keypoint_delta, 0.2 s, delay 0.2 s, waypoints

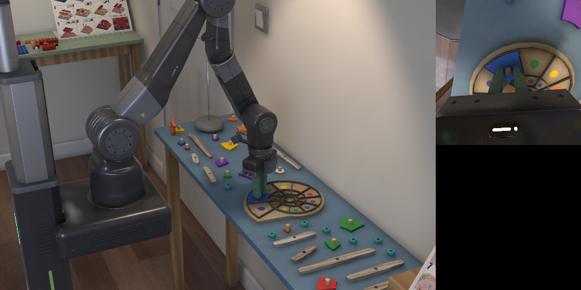R 106 945 1634, 0 100 0, 60 0 80, 19. Base. Camera 981, -1 44 90, 100 2 0

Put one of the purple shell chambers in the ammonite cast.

R501470510498500500498500500 B500499500
